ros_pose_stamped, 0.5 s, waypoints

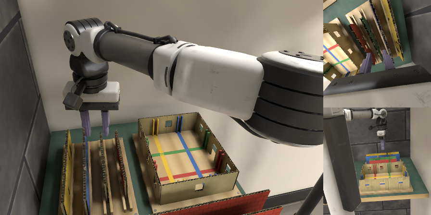R 814 85 148, 0 0 -100, 96 27 0, 30. Base. Camera 595 505 521, 13 -83 -55, -98 -20 6
pose: {position: {x: 0.8136, y: 0.0849, z: 0.1481}, orientation: {x: 0.604, y: 0.797, z: -0.002, w: 0.000}}
gripper: {position: 0.0305}
base: {forward: 0.0000, left: 0.0000, turn_left: 0.000}

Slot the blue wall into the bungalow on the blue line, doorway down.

pose: {position: {x: 0.8463, y: 0.1088, z: 0.1083}, orientation: {x: 0.525, y: 0.851, z: 0.000, w: 0.005}}
